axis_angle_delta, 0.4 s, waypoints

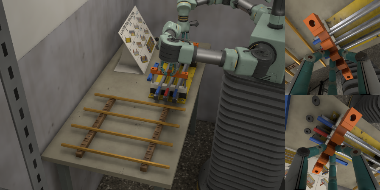R 543 -229 151, 0 0 -100, -17 98 0, 23, tips 0 -26 147, 15 8 146, -13 8 147. L 483 105 150, 1 2 -100, 17 -99 -2, 23, tips 0 26 147, 15 -8 147, -13 -8 147. Base. Camera -78 1553 1119, 36 -73 -58, -90 -44 0

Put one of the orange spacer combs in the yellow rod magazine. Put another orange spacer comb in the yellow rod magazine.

right position: 0.0 0.0 -1.2; rotation: -0.11 -0.97 0.21 0.1; gripper: 0.8; thumb: 0.0 1.0 -0.4; index: -0.5 -0.8 -0.4; middle: 0.6 -0.9 -0.4
left position: 0.0 0.0 -1.1; rotation: 0.43 0.90 -0.02 0.1; gripper: 0.8; thumb: 0.0 -1.1 -0.4; index: -0.7 0.9 -0.4; middle: 0.6 0.8 -0.4
base: 0.0 0.0 0.0
